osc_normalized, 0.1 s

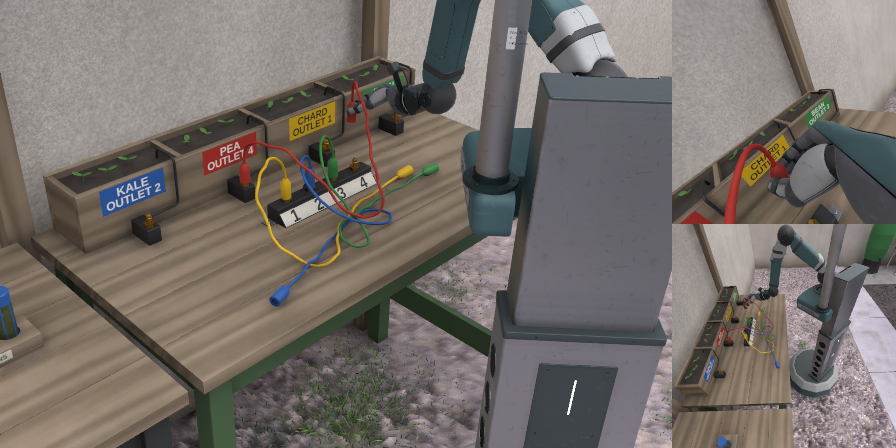R 449 412 1035, 9 89 -45, 98 -15 -11, 16, tips 15 33 124, 16 64 126, 4 64 124. Base. Camera -1225 361 1783, 85 4 -53, 6 -100 1

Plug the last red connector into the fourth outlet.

[-0.001, -0.003, -0.016, 0.002, -0.007, 0.000, 0.97, 0.000, 0.000, 0.000, 0.000, 0.000, 0.000, 0.000, 0.000, 0.000, 0.000, 0.000, 0.000]
